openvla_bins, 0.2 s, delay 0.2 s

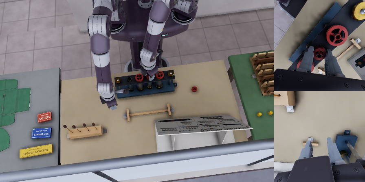R -131 70 1331, 6 40 91, -36 -84 39, 39. L 67 -83 1343, 6 39 92, 61 71 -35, 30. Base. Camera 2162, -5 -40 -91

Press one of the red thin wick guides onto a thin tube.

128 128 128 128 128 128 105 128 129 129 128 128 128 55 128 128 128
